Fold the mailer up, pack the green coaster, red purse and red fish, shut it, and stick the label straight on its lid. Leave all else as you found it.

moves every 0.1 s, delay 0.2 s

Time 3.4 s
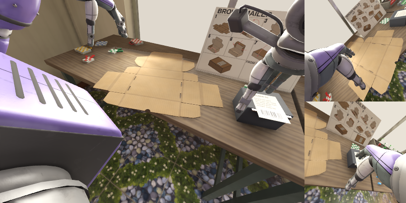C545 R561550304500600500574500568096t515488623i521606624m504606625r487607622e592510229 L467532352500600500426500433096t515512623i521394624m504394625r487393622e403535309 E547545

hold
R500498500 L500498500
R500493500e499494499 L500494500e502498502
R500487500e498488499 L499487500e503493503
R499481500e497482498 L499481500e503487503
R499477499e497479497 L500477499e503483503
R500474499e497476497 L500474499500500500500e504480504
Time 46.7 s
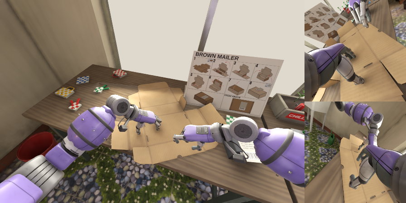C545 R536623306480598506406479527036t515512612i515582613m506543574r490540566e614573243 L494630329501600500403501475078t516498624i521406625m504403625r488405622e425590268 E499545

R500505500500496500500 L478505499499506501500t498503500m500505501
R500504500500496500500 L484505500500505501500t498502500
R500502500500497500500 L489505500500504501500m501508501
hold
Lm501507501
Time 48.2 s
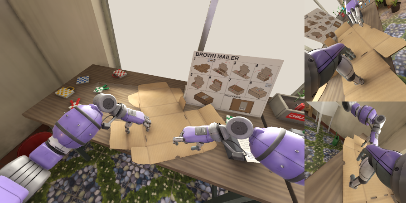C545 R536625306480598504404479519036t515512612i515582613m506543574r490540566e613574244 L484629329501600501401501484079t515501625i521406625m504407625r488405622e420588267 E499545

L491502498m500504501
L486500498t499501500
L484500501t501499500
L482501505m500501500
L478501508t502500500m500499500
L473501510
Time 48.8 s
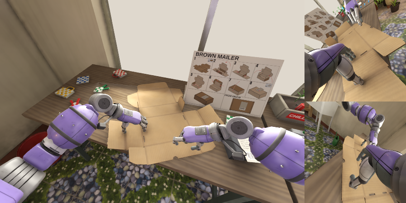C545 R536625306480598504404479519036t515512612i515582613m506543574r490540566e613574244 L479629329500600500401500485077t514500625i521406625m504410626r488405622e417586266 E499545

L470501510m500498499
L471501510m499497499
L471501510t500501499
L472501510m500498500
L475501509t500501499
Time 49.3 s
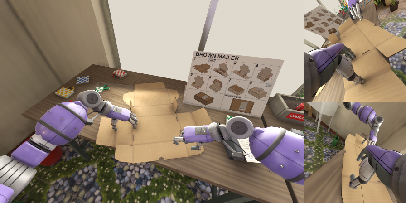C545 R536625306480598504404479519036t515512612i515582613m506543574r490540566e613574244 L465629334500600500401500485078t516500625i521406625m504407625r488405622e412583266 E499545

L479501508t499502500
L483501506
L489501504
hold
hold
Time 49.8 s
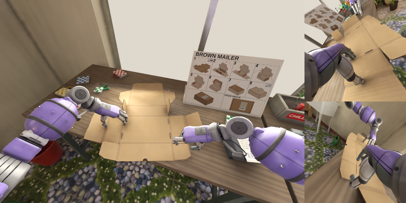C545 R536625306480598504404479519036t515512612i515582613m506543574r490540566e613574244 L453629338500600500401500485079t515501624i521406625m504406625r488405622e411580267 E499545

L500501500
Lt499501500
R500501500 L502500498
R499503500 L508497493m499499500
R499505501500499500500 L516494487
R499505501 L526491481t500499500
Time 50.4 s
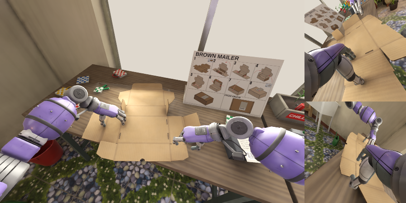C545 R536625306480598504404479519036t515512612i515582613m506543574r490540566e613574244 L453629337500600500401500485080t515501624i521406625m504406625r488405622e410581266 E499545

R499505500 L532491477499499500500
R499505500 L534496478m501500500
R499505501 L536502480
R498505501500499500500 L538506482
R498505500 L535509485
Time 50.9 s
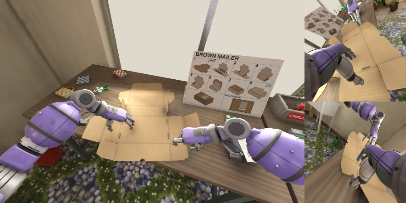C545 R535628306480598504404479518036t515512612i515582613m506543574r490540566e611576244 L468626327499600500401499484080t515501624i521406625m504406625r488405622e411585262 E499545

R499505500 L520511492
R499506500 L507512497
R498507500 L499511500
R496507500 L498513500500499500500m499499501
R494504501 L497514500
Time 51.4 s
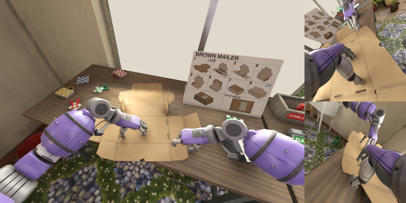C545 R534631307480598504404479518036t515512612i515582613m506543574r490540566e610578245 L480630322501600500401501484079t515501624i521406625m505407624r488405622e415588261 E499545

R492503502 L497514500499500501500
R492503502t500500501 Li500499500m498497501
R493502501 Lt501498501m498497502
R494501501 Lt501497501i501498500m498496502
R495498501
